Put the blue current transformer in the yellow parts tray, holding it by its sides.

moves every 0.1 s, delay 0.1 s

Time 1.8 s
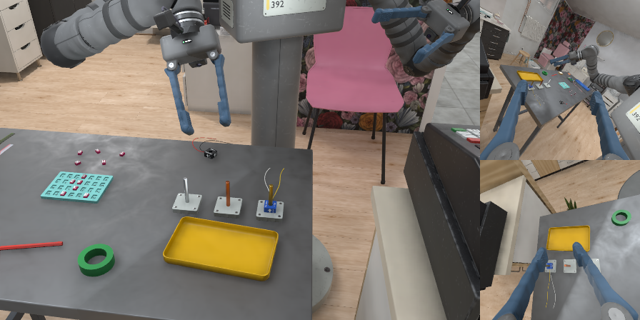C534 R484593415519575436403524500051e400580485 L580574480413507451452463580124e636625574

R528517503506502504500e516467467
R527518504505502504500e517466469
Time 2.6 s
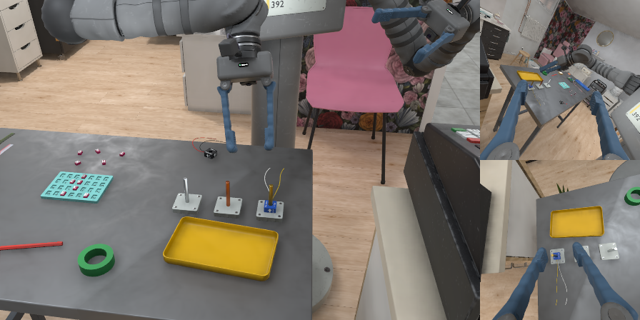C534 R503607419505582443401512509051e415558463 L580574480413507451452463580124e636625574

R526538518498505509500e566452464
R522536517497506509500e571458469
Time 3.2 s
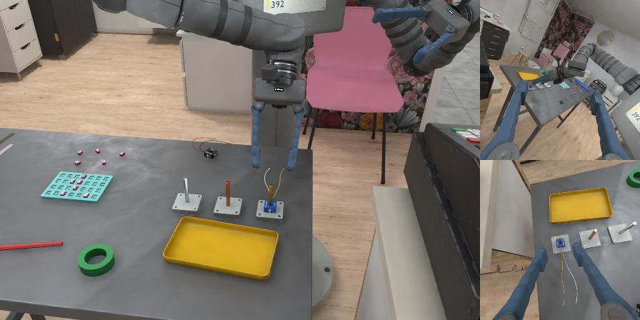C534 R513622426491580440401500516051e443539448 L580574480413507451452463580124e636625574

hold
hold
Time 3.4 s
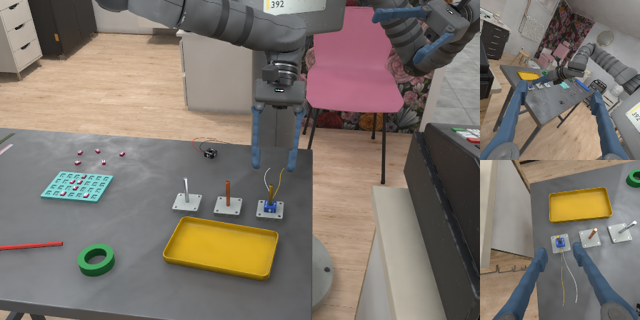C534 R514622426490580440401500516051e444538448 L580574480413507451452463580124e636625574

R499510490
R497520480e498507500
R495527474e499509499
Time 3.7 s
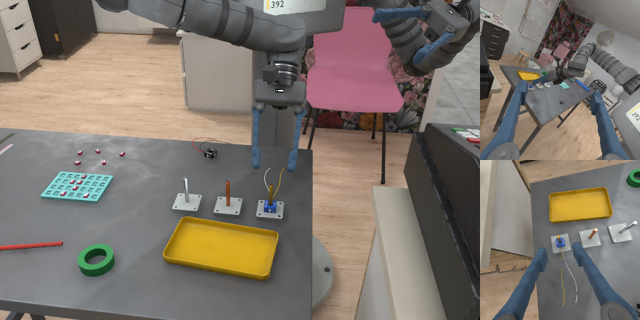C534 R514623426491580441401500516051e444539448 L580574480413507451452463580124e636625574

R495528474500499500500e500508499
R496526479e501509499
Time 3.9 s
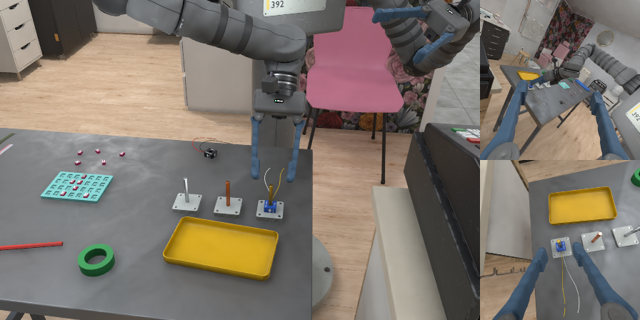C534 R513627421490580441401500516051e444540448 L580574480413507451452463580124e636625574

R497523483e502508499
R498519488e503506499
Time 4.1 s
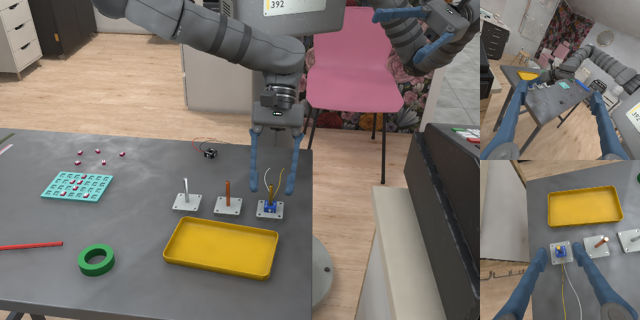C534 R512632417490580441401499516051e444542447 L580574480413507451452463580124e636625574

R499514491e503504499
R499509495
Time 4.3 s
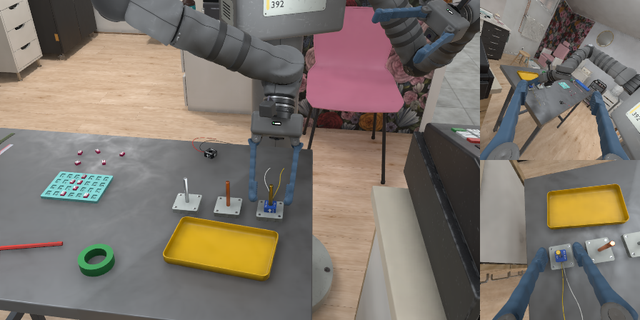C534 R512635415490580441401500515051e445543447 L580574480413507451452463580124e636625574

hold
hold
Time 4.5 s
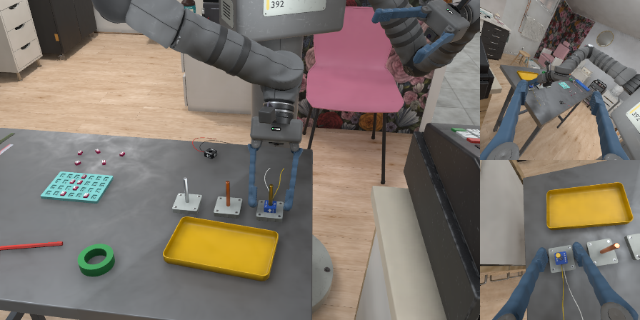C534 R512637414491580441401500515051e445543447 L580574480413507451452463580124e636625574

R500501500500500500463
hold
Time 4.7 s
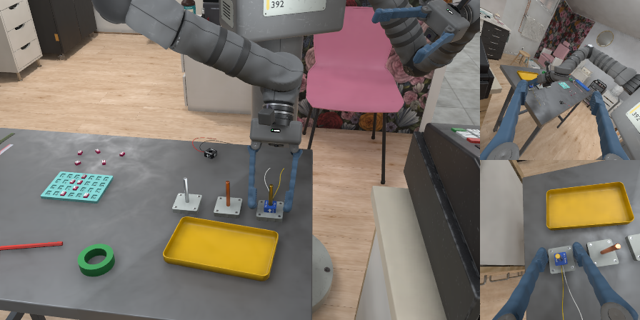C534 R512637414491580441401500515051e445544447 L580574480413507451452463580124e636625574

hold
hold
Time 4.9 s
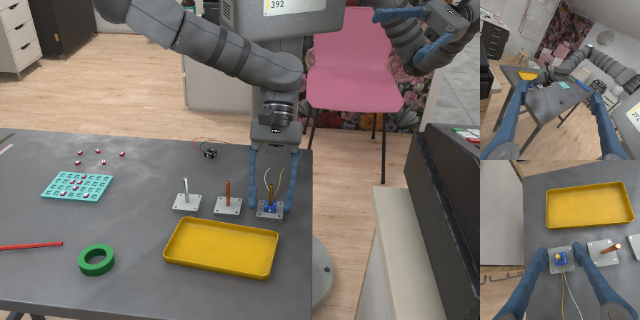C534 R512637414491580441401500515050e445544447 L580574480413507451452463580124e636625574

hold
hold
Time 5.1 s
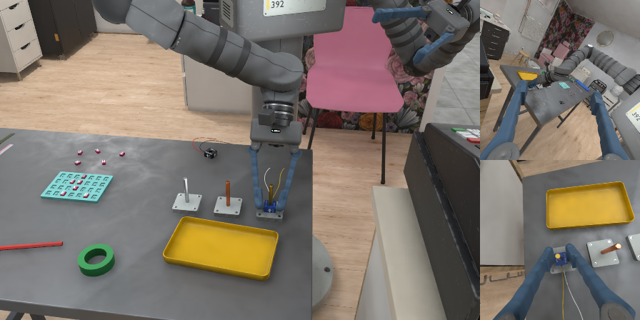C534 R512637414491580441401500515023e445544447 L580574480413507451452463580124e636625574

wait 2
R500494500
R500487500
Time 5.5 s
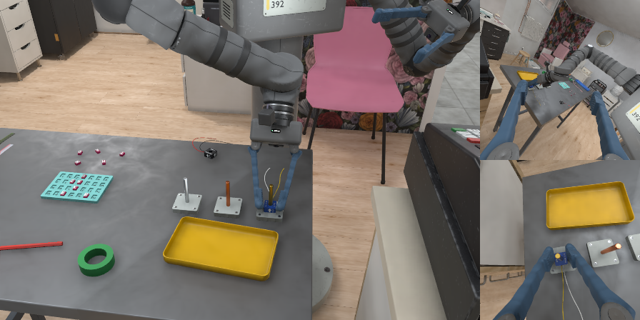C534 R512637414491580441401500515023e445544447 L580574480413507451452463580124e636625574

R500477500
R500469500
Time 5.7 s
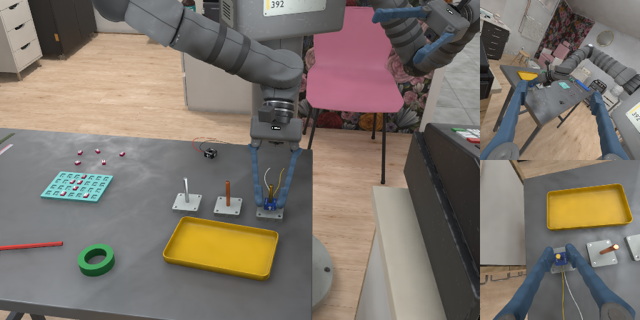C534 R512635414491580441401500515023e445543447 L580574480413507451452463580124e636625574

R500462500
R500459500
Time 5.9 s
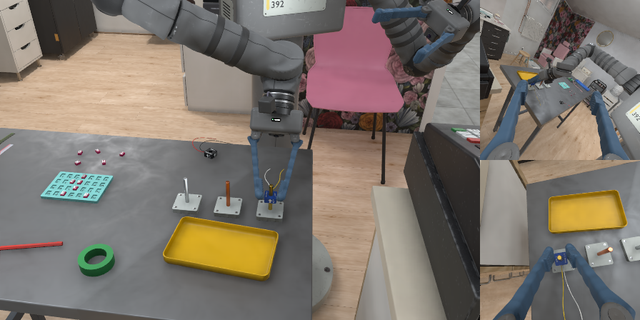C534 R512630414491580441401500515023e444540448 L580574480413507451452463580124e636625574

R500461501
R499465499e494477506
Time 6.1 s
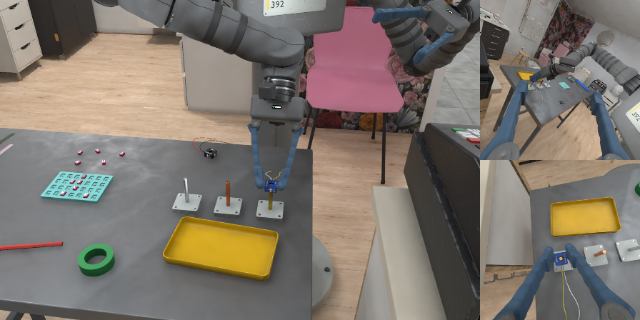C534 R512623414491580441401500515023e442536449 L580574480413507451452463580124e636625574

R496474490
R490483480
